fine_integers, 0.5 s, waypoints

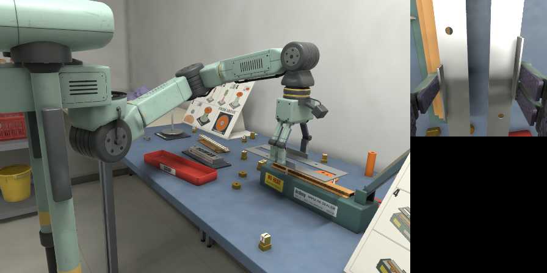R 634 -247 992, 1 -1 -100, -100 2 -1, 85. Base. Camera 17 -745 1246, 55 79 -27, 82 -57 2
63431,-24689,99215,22032,-22375,199,8539,0,0,0

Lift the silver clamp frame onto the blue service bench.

56502,-28901,94088,21935,-22467,25,7576,-4,5,-1
